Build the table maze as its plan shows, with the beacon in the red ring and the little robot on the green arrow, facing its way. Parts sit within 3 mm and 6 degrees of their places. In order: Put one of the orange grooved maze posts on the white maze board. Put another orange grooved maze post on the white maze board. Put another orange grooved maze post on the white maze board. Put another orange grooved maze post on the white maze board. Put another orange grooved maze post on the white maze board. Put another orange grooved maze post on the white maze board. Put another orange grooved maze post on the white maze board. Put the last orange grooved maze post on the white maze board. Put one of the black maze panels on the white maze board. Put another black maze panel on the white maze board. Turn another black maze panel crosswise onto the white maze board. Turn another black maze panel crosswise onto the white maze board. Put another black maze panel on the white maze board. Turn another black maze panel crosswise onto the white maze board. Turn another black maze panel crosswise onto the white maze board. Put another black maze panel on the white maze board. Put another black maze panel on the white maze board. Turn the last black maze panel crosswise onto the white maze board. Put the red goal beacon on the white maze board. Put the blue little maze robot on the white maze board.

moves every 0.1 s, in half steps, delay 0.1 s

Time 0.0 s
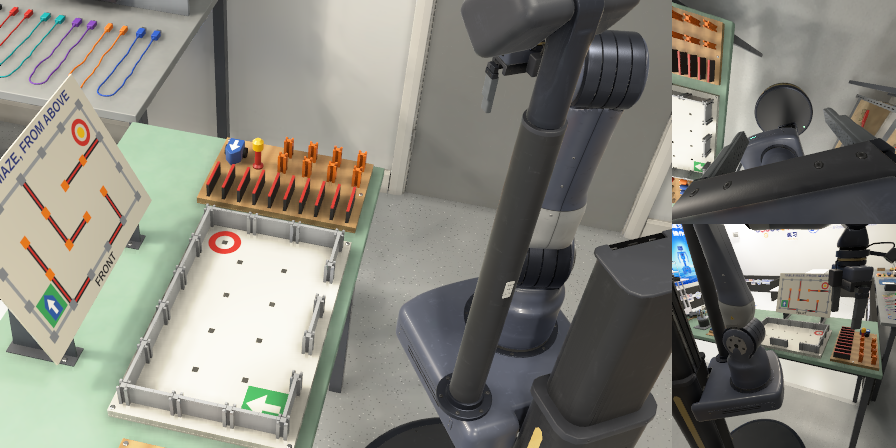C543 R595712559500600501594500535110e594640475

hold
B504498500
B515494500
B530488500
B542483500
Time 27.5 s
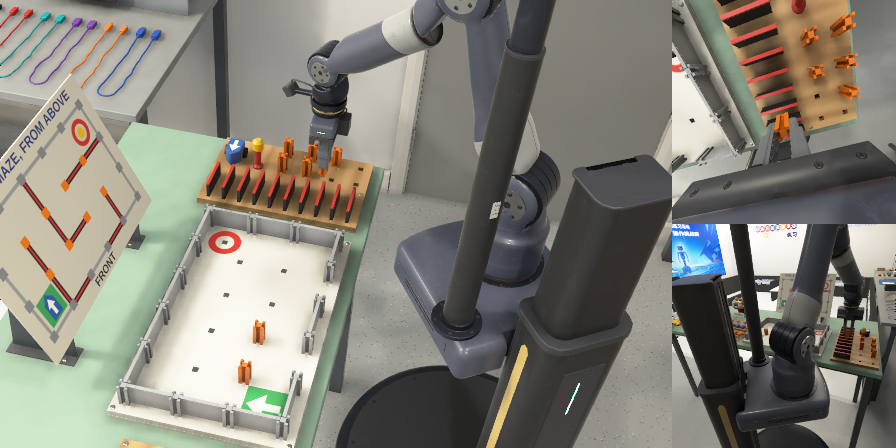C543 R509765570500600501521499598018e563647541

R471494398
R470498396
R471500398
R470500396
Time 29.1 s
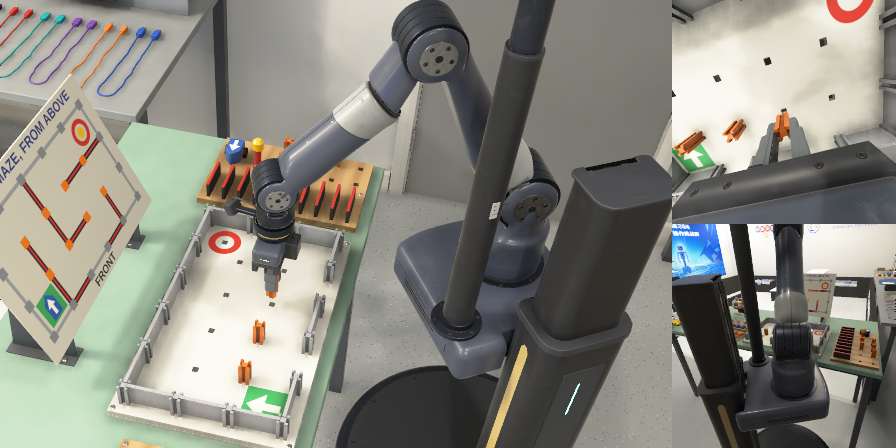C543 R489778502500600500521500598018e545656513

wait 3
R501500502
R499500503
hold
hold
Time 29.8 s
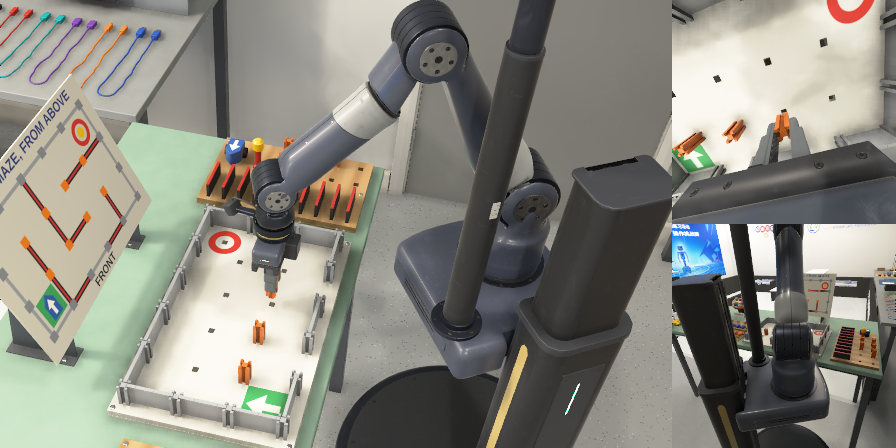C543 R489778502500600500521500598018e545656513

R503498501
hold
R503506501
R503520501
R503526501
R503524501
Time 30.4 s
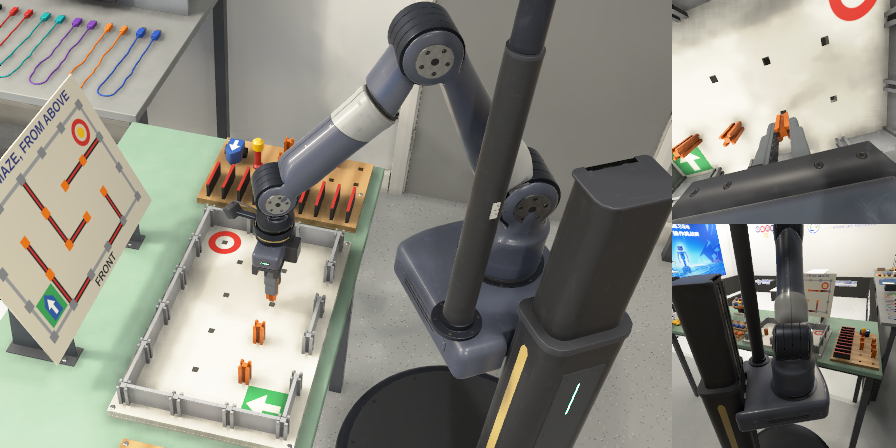C543 R489782502500600500521500598018e542658513

R503522501
R501520502
R501514502
R501506502
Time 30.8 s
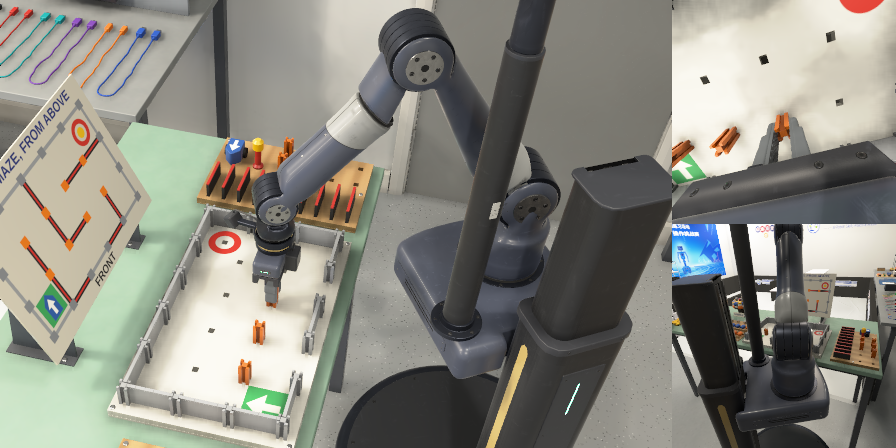C543 R489786502500600500521500598018e540660512

hold
hold
R501502502500500500514
hold
hold
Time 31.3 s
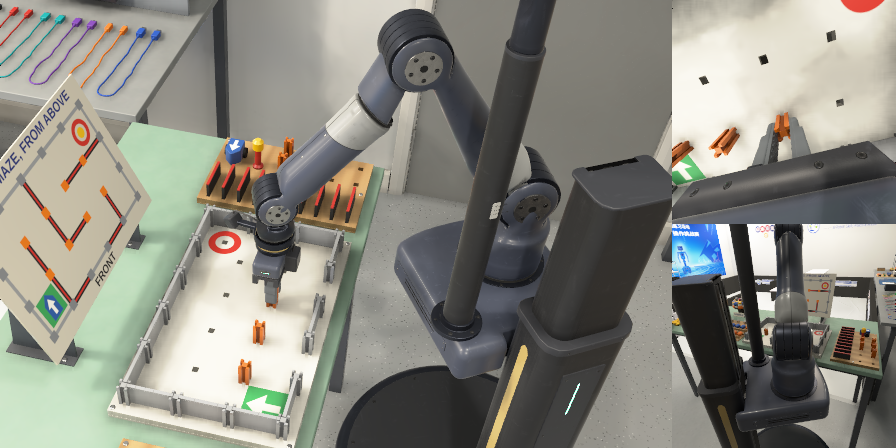C543 R489786502500600500521500598027e540660512

hold
R502490499
R502476499
R501458502
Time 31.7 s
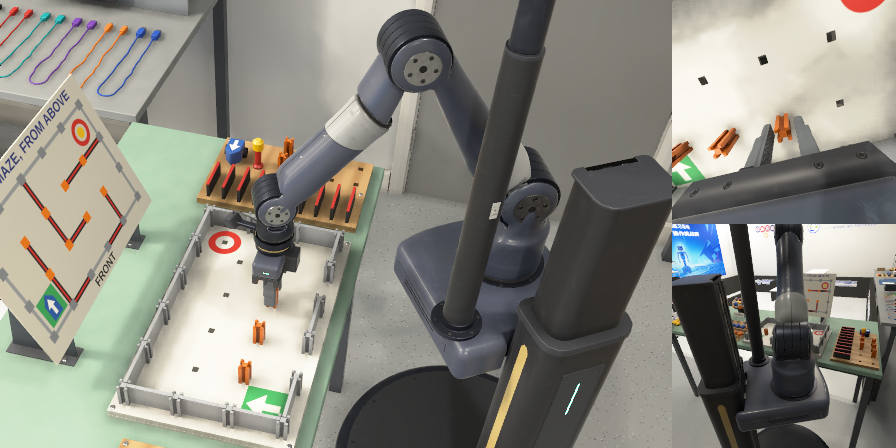C543 R489786502500600500521500598032e540660512

R503442505
R509448527
R519466562
R528484592
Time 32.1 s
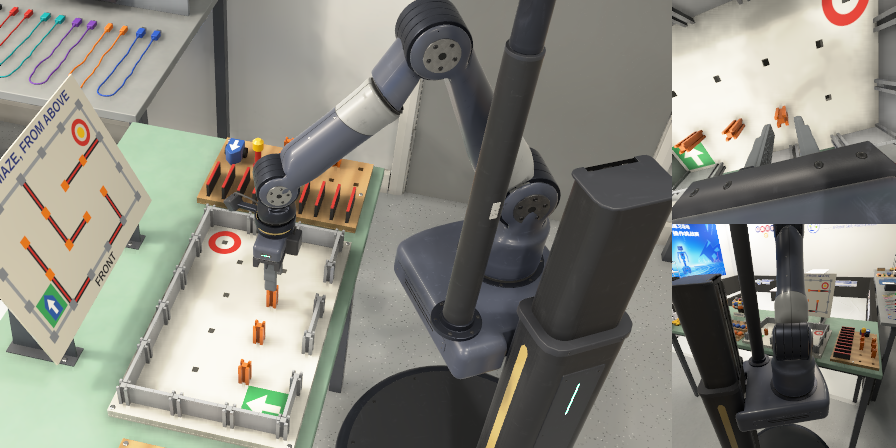C543 R491775506500600500521500598032e548653517

R532494603
R532498605
R532500605
R530500604
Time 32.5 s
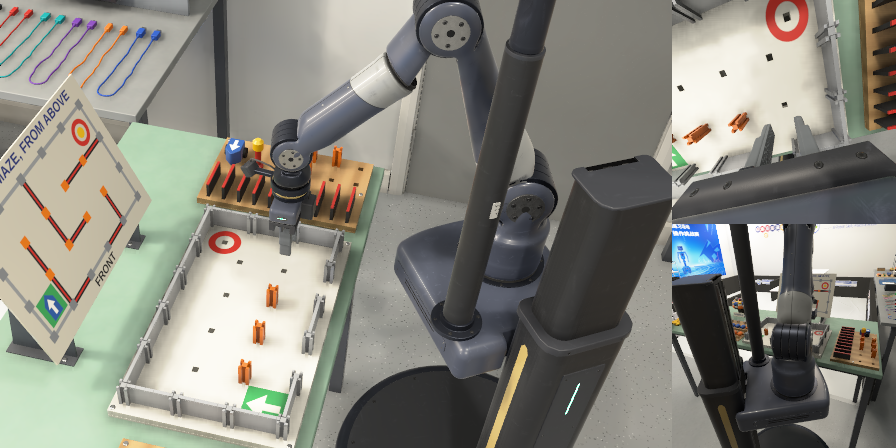C543 R496774525500600499521501598032e552651524

R531500606
R532498603
R532498605
R532500605
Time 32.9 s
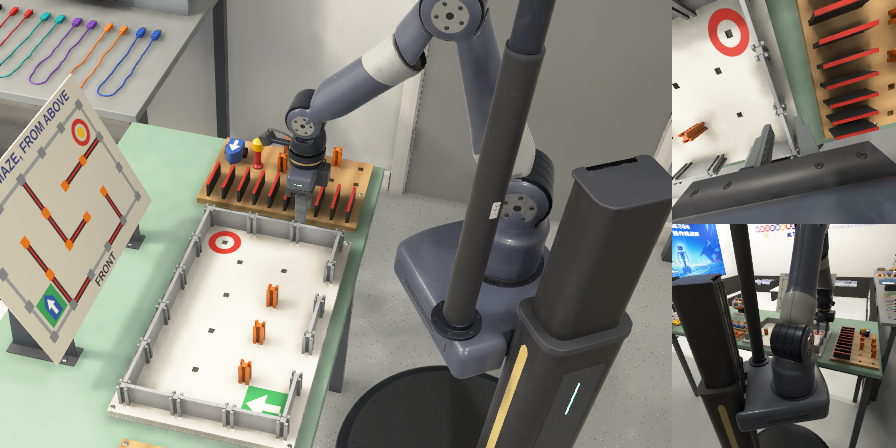C543 R503773551499600499521501598032e556650537

R532500603
R531498606
R531498606
R532500603
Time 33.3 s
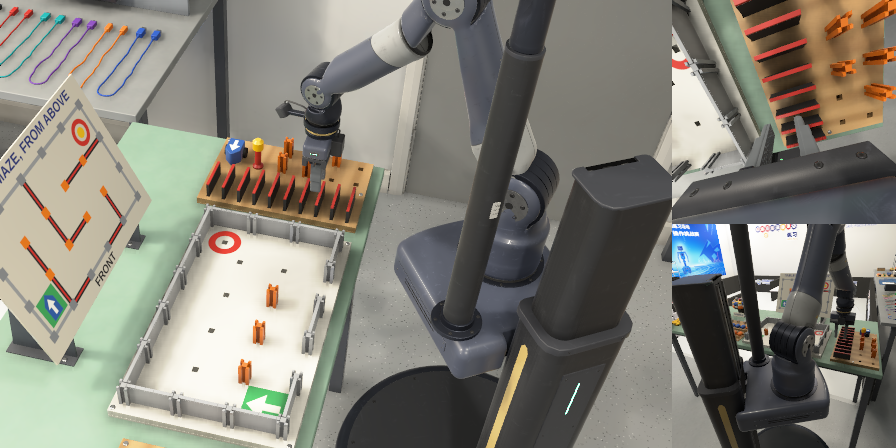C543 R510773574499600499521501598032e558651547

R531500606
R530500604
R531502601
R527510585
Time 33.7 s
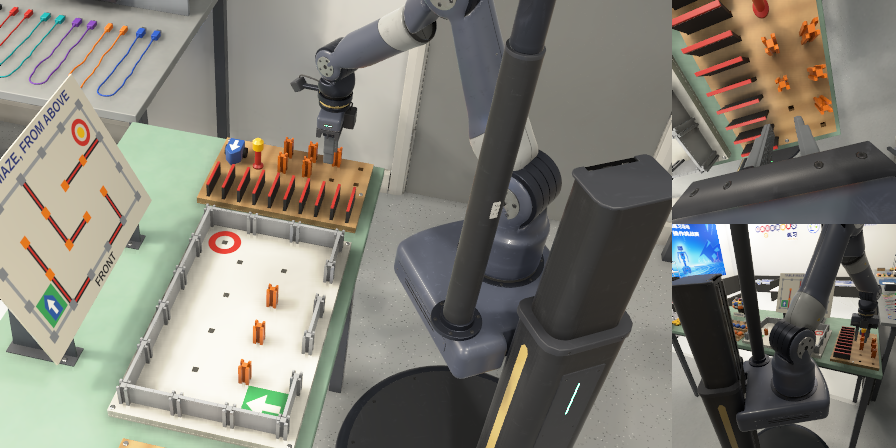C543 R516774597500600500521500598032e560655558

R517520559
R509520529
hold
R503500501
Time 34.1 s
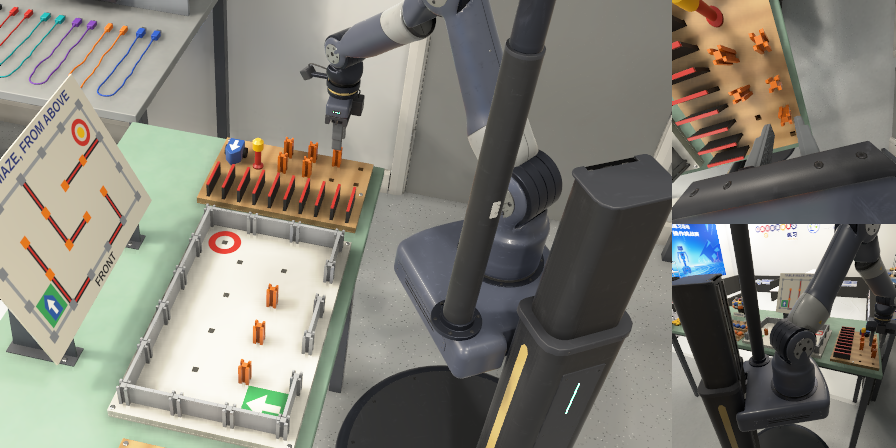C543 R519777608500600500521500598032e559658564

R502498499
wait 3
R501498497
hold
hold
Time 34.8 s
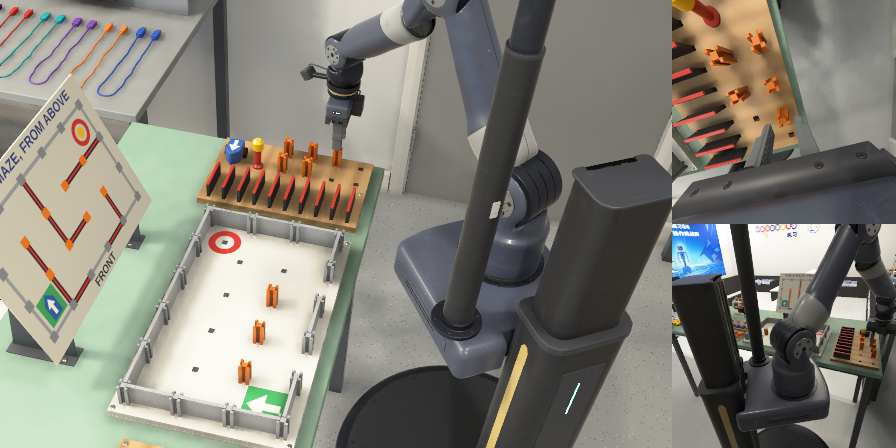C543 R519777608500600500521500598032e559658564

hold
R504524498
R504546498
R502544499
R502526499
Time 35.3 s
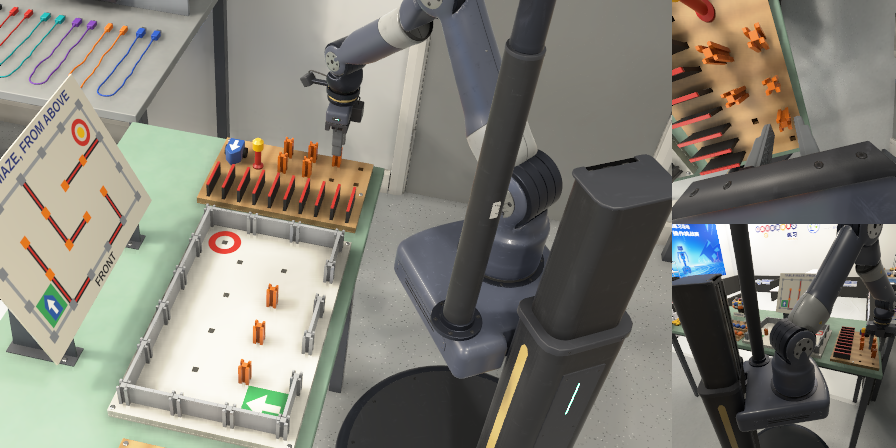C543 R519782608500600500521500598032e557660566

R502512499
hold
hold
R502500499501500502469
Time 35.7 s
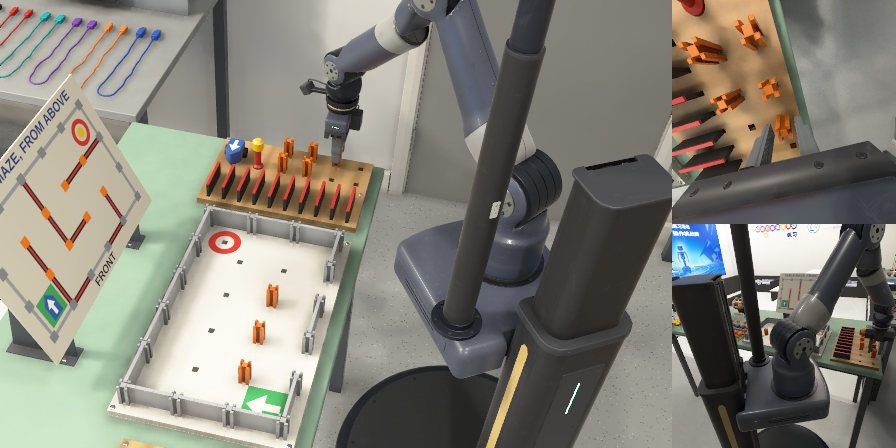C543 R519786608500600500521500598032e556662568

hold
R502498499500500500500
hold
hold
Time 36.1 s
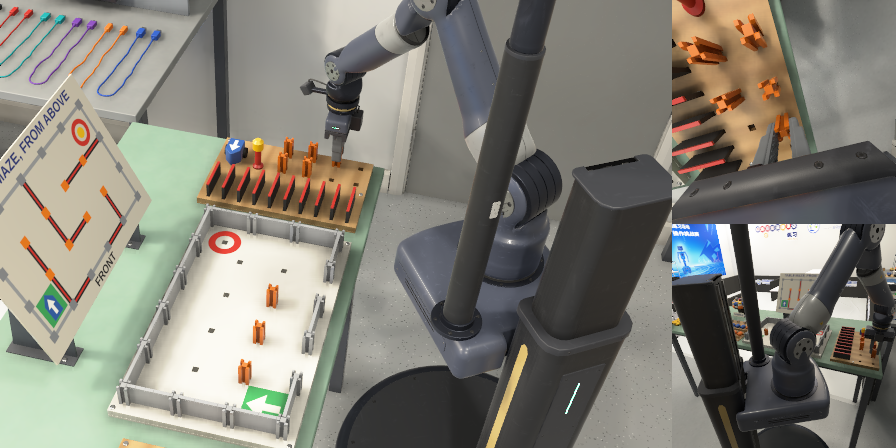C543 R519786608500600500521500598018e556662568

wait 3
R502478499
R503454496
R495432478
R487424455
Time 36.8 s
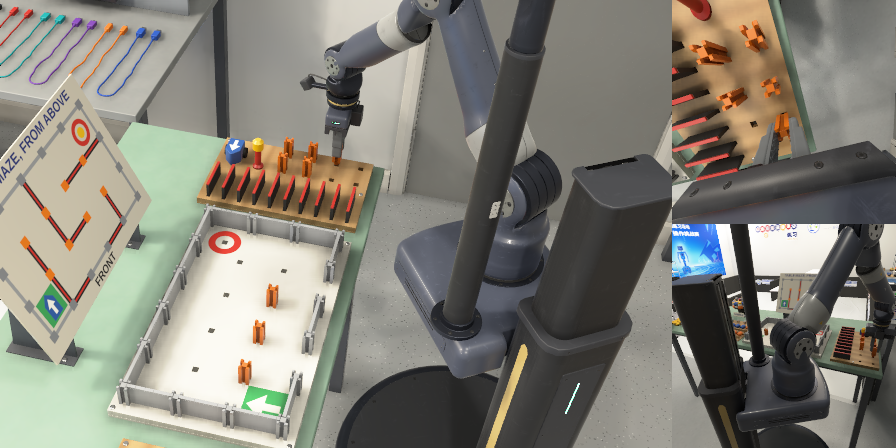C543 R519780607499600501521500598018e559657563

R481436429
R475456409
R472476399
R469486394
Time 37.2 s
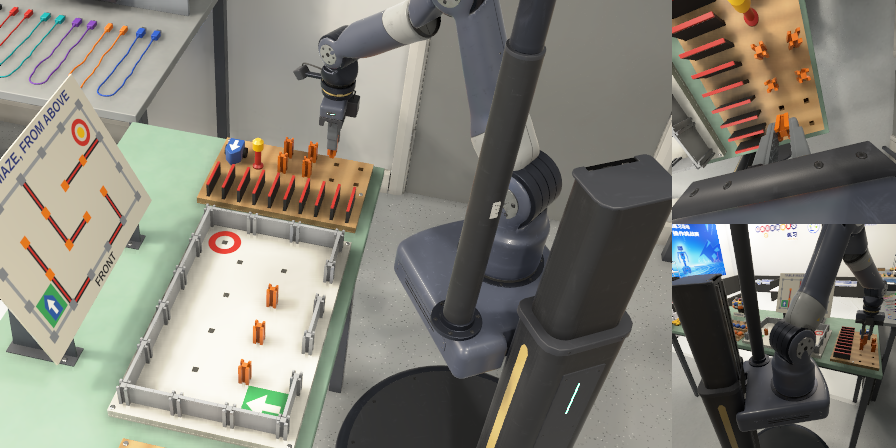C543 R514768590500600501521499598018e562650549

R469494394
R470496396
R470498396
R469500394
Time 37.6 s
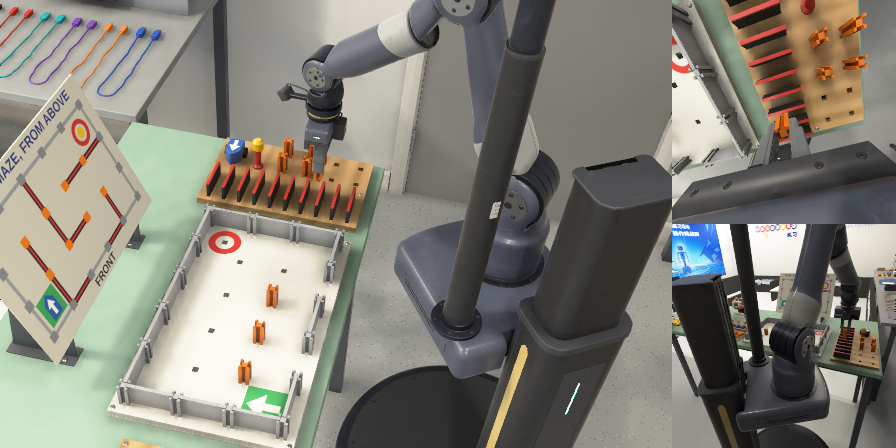C543 R507766567500600501521499598018e561648539

R469500394
R469500394
R468502397
R468508397
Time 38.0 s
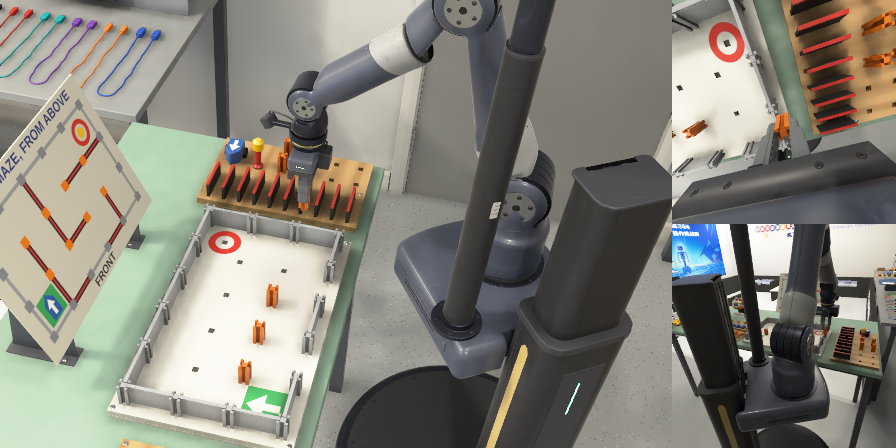C543 R500767544500600501521499598018e558648530

R471524402
R475538418
R485548449
R494546480
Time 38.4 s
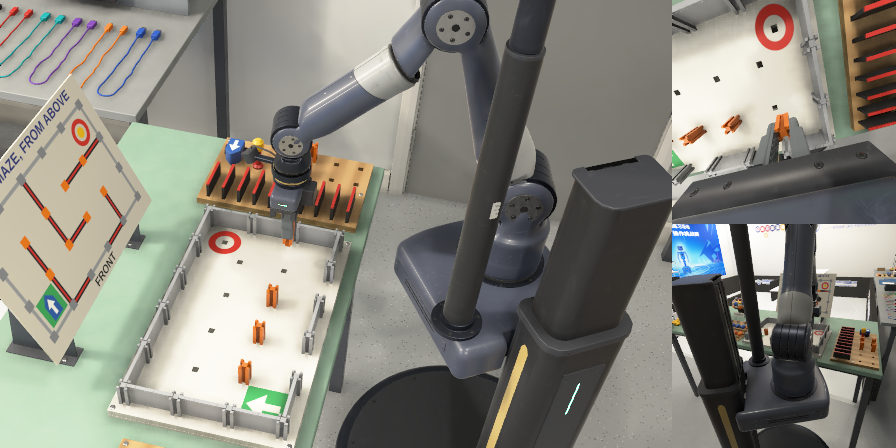C543 R494773525500600501521499598018e550652523

R501528497
hold
R501500502
R500500500
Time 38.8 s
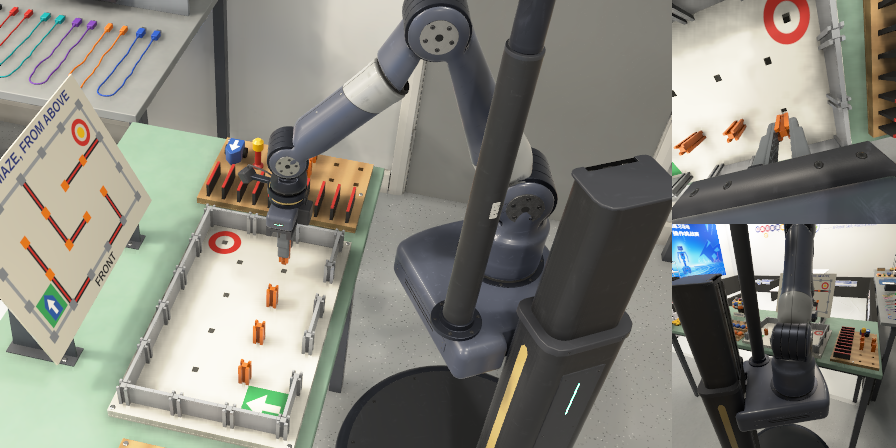C543 R494778524499600500521500598018e548653523

R500502500
R501512502
R502526504
R503528501498500501500
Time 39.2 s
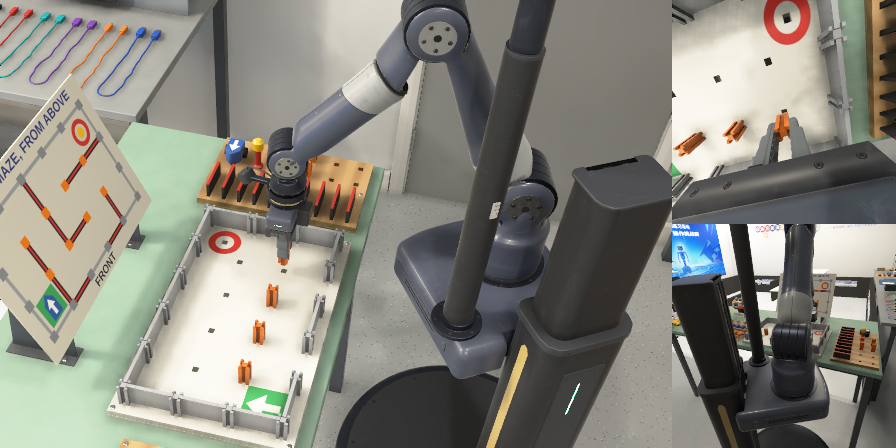C543 R493780524499600500521500598018e545655523

R503522501
R503520501
R501518502
R500510500
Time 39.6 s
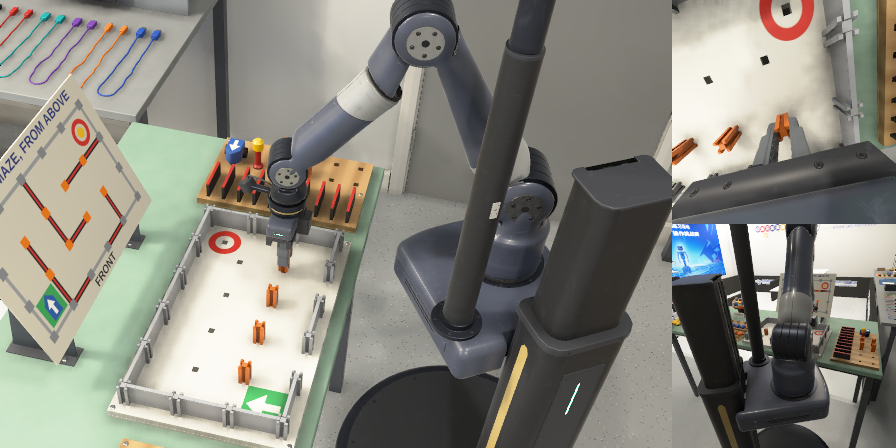C543 R494785524499600499521501598018e542657524

R500502500
hold
hold
R502502499500500500514
hold
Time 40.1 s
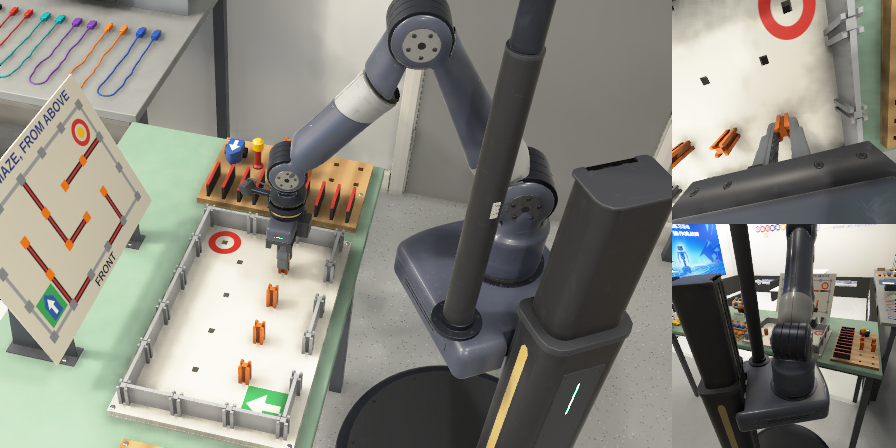C543 R494786524499600500521501598018e542657524

hold
R501498502
R501490502
R501476502
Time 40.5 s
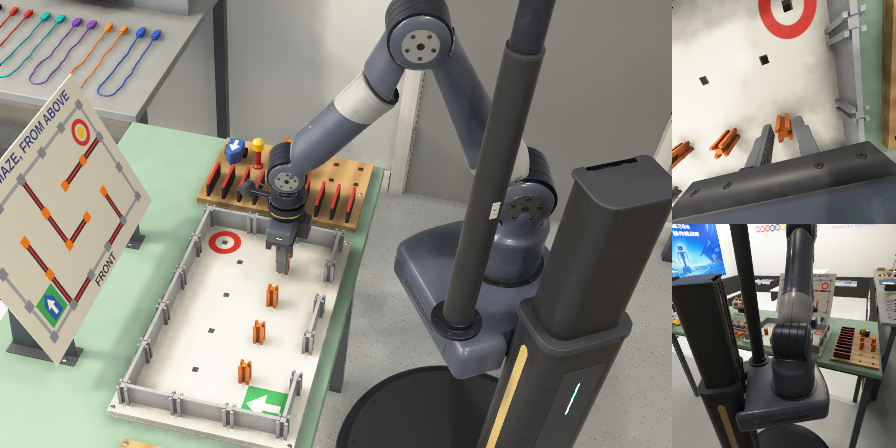C543 R494786524499600500521501598032e542657524

R503458501
R502444504
R505448527
R509466565
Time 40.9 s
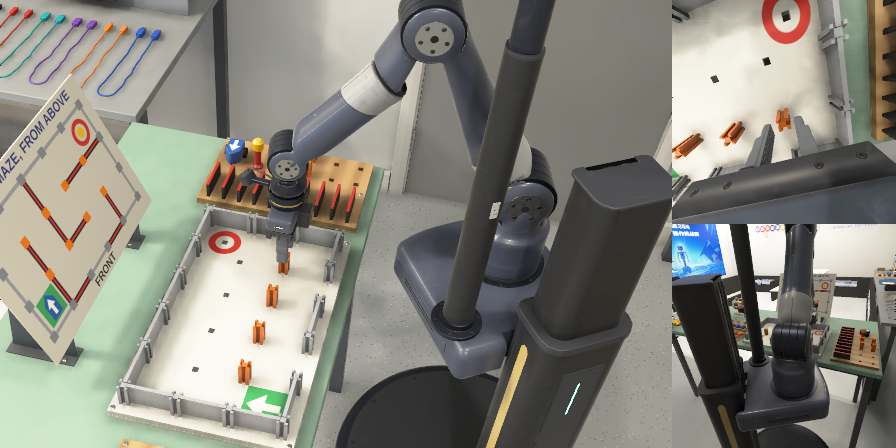C543 R494777525499600500521501598032e549652525

R514486592
R516494604
R516498604
R516500607
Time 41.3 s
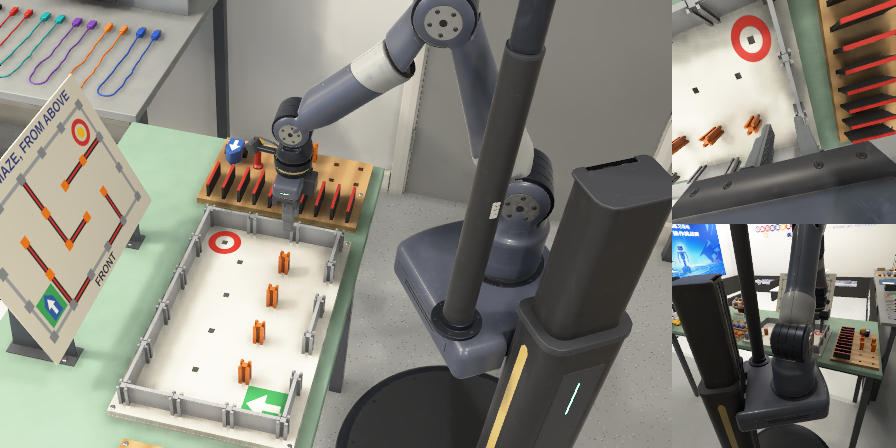C543 R496773545499600499521501598032e552652534

R516500607
R516498607
R516500607
R516500607
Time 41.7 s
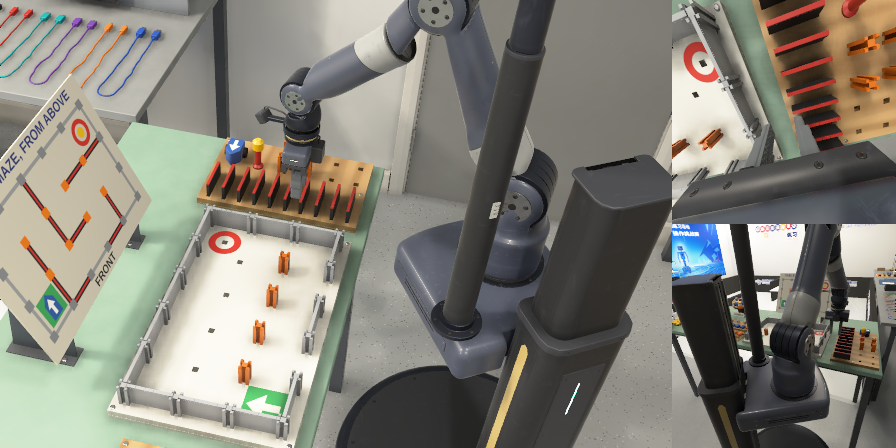C543 R499773565499600499521501598032e552653542

R515500605
R514502604
R513510586
R510518558
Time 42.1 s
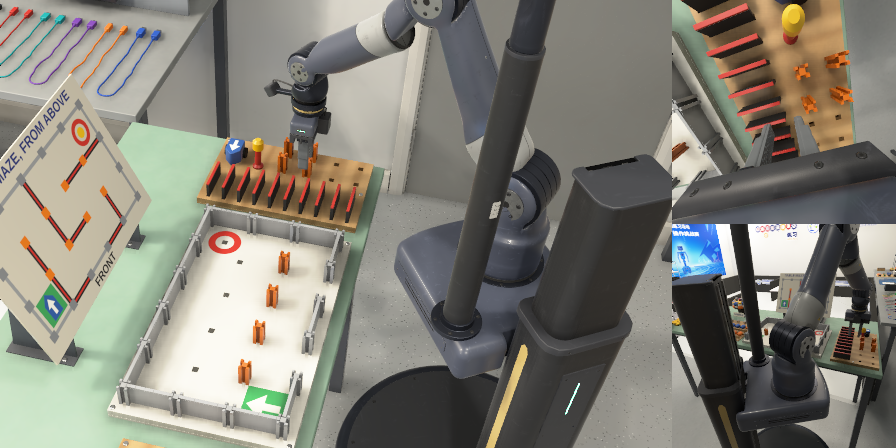C543 R502774591499600499521501598032e552658556

R505518531
hold
R503502501
hold
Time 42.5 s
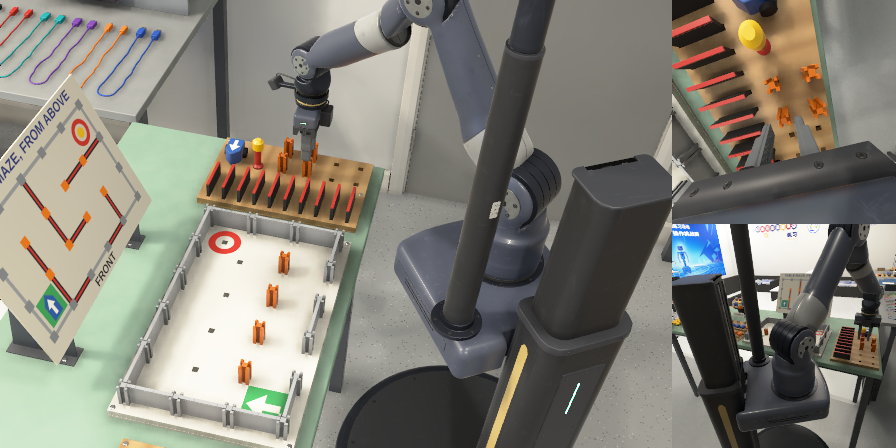C543 R503777597499600499521501598032e551660559

R502498499
R502512499
R502536499
R502546499
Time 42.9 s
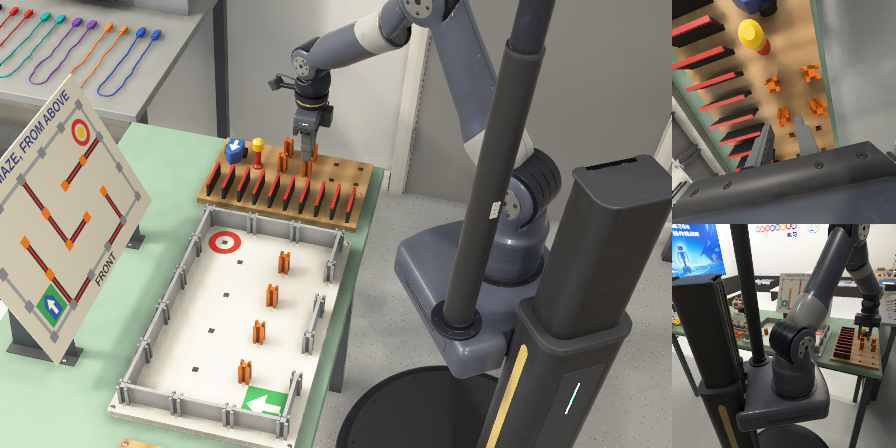C543 R503780597499600500521500598032e549662560

R502534499
R504518498
R502506499
hold
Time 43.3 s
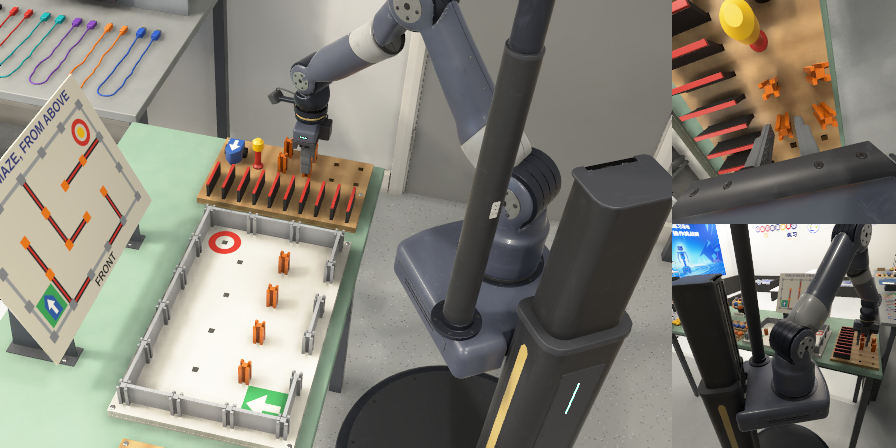C543 R503786597499600500521500598032e547664562

hold
R503498501502500499469
hold
R502498499
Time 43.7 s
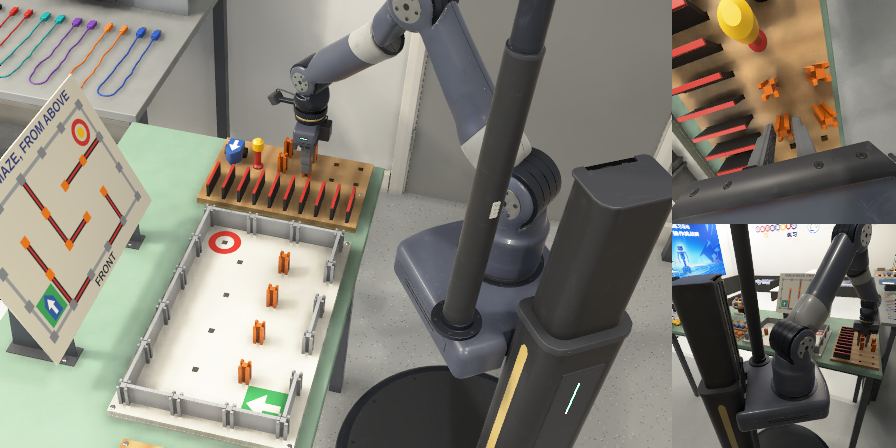C543 R503786597500600501521500598022e547664562

hold
hold
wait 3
R502478499
R501456497
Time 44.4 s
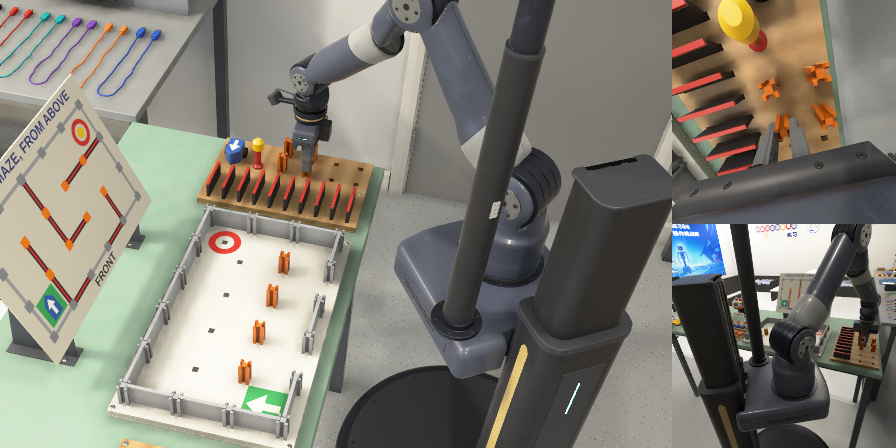C543 R503785597500600501521499598018e548663561

R498434483
R490422464
R482430440
R475446418
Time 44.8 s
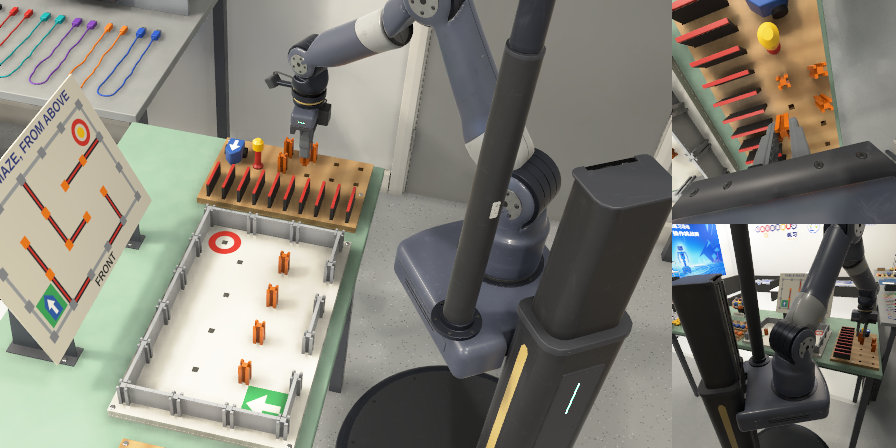C543 R501772592500600501521499598018e552658556

R471464407
R469478403498500501500
R470488400
R470492400
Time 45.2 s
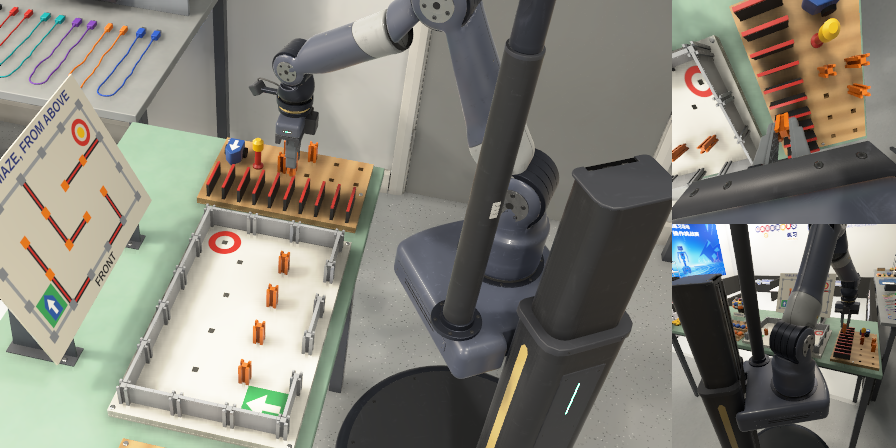C543 R493765568500600501521499598018e554652542

R468496400
R468498400
R469498401
R469498401
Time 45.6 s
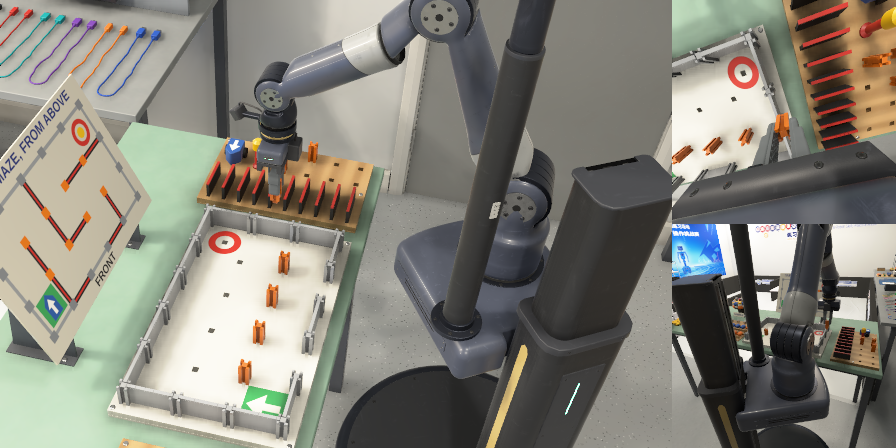C543 R487764549500600501521500598018e552652535

R469500401
R469500401
R468498400
R468498400
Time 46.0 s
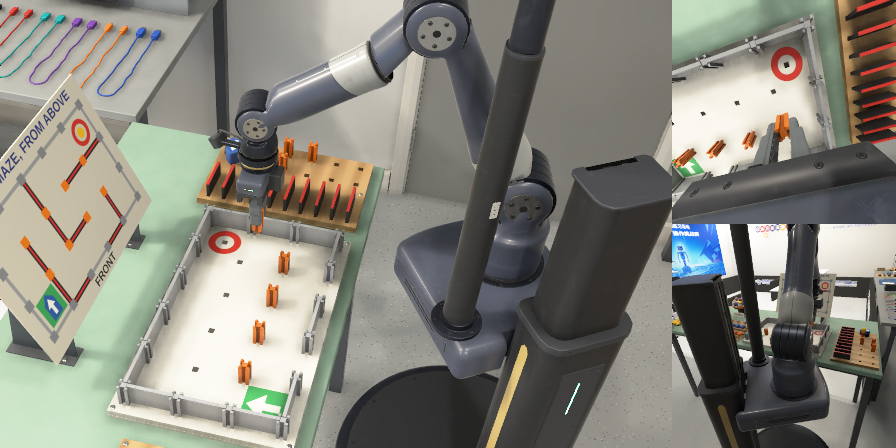C543 R479764524500600500521500598018e547654524

R468500400
R468500400
R469498401
R469498401
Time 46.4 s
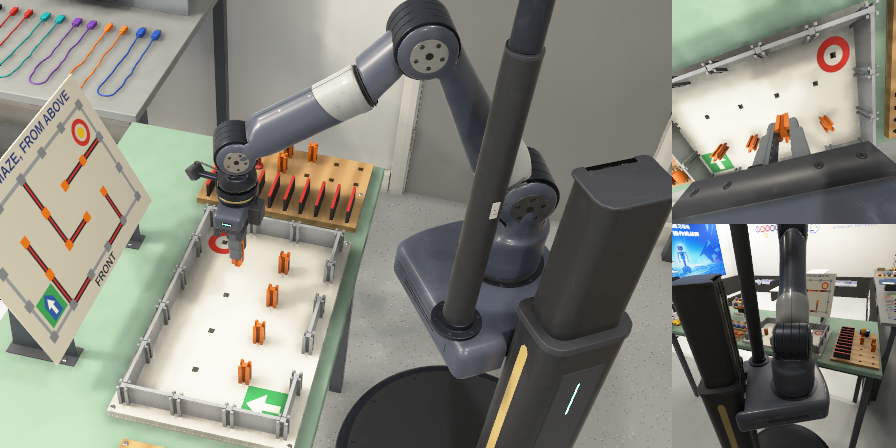C543 R471764502500600500521500598018e541658514

R469500401
R468504400
R467510402
R468516404
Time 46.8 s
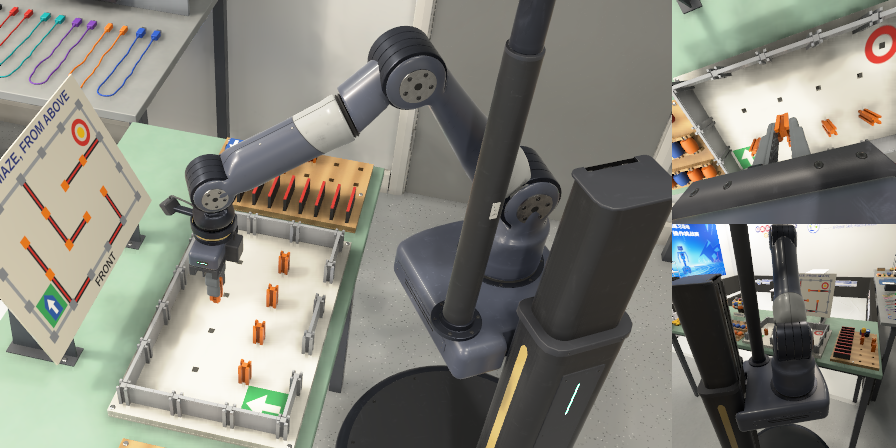C543 R465765483500600500521500598018e537663506

R472532413
R476546424
R486552451
R492546477
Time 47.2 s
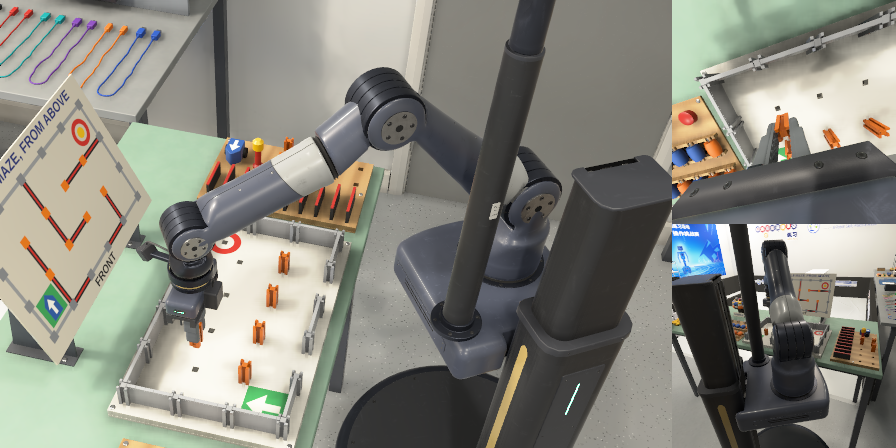C543 R459773465500600500521500598018e530674496

R499526494
hold
hold
hold
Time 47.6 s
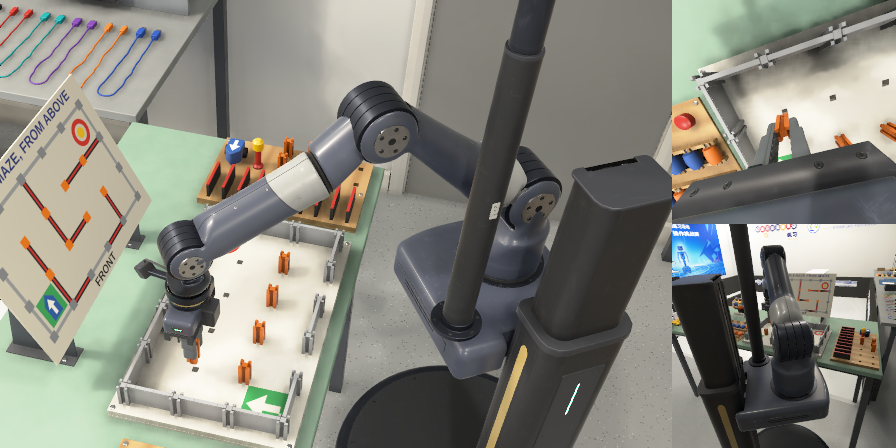C543 R459778463500600500521500598018e527679493

hold
hold
R500498504
hold
R502500504
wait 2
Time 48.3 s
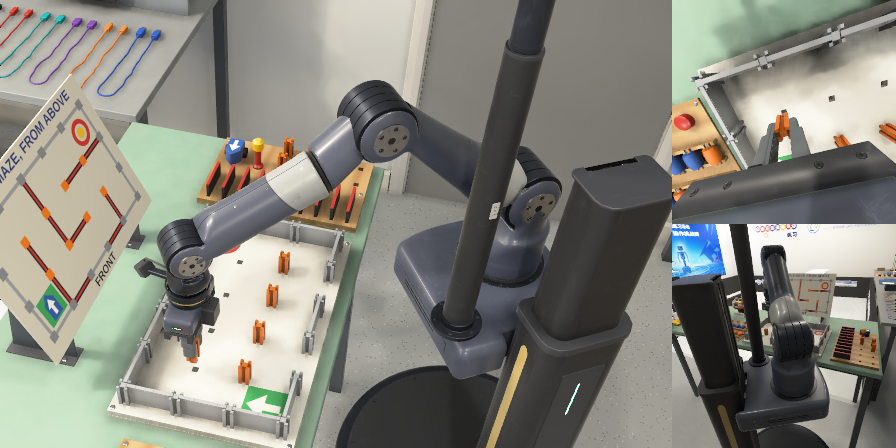C543 R459778463500600500521500598018e527678493

hold
R503510501
R503524501499500498500
R503528501
R503524501
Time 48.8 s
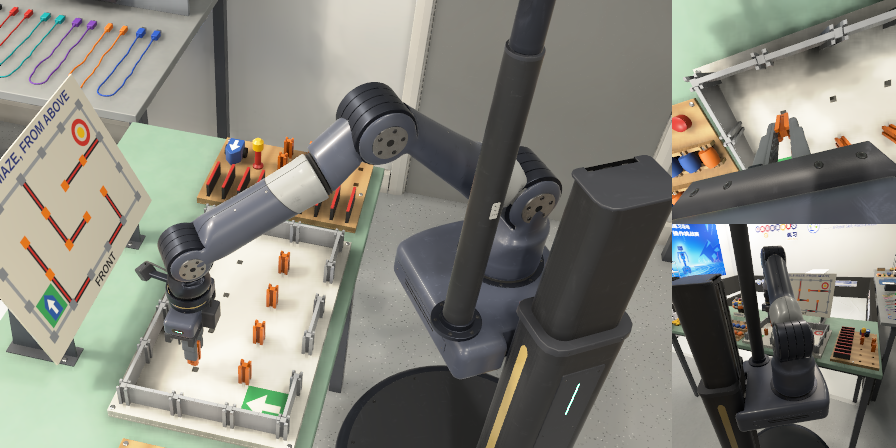C543 R459781463500600499521500598018e526680493

R503520501
R501518502
R501510502
hold
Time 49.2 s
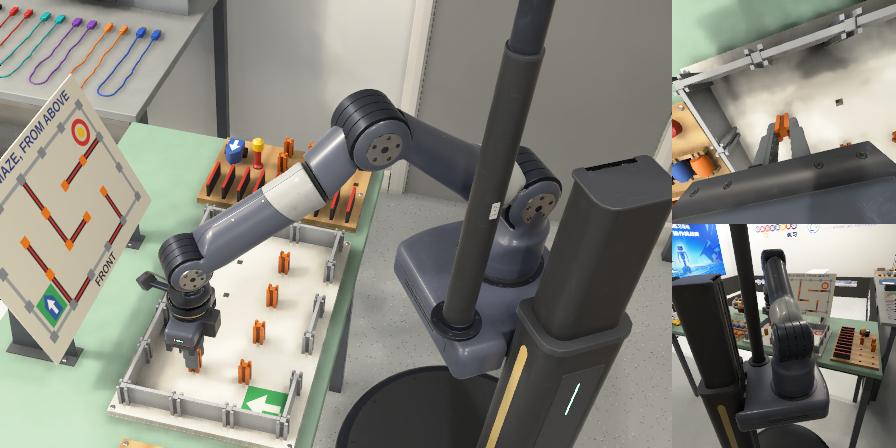C543 R459786463501600499521501598018e525682493

hold
R503500501500500500514
hold
hold
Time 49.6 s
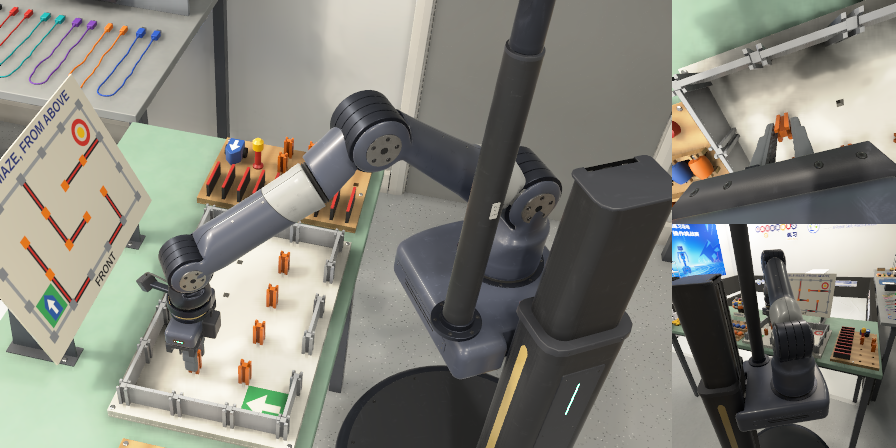C543 R459786463501600499521500598027e525682493

hold
R501490502
R500476500
R501460502
